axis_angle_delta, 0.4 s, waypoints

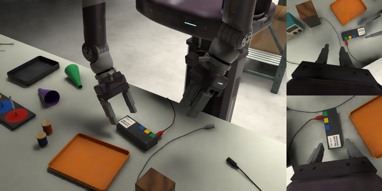R 386 10 52, 0 50 -87, 100 -2 -1, 70. L 331 218 166, 45 -17 -88, -43 -90 -4, 36. Camera 831 551 644, -57 -57 -59, -71 71 -1

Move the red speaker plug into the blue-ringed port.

right position: 0.1 0.8 -2.3; rotation: 0.14 -0.97 -0.21 0.2
left position: 0.0 0.0 0.0
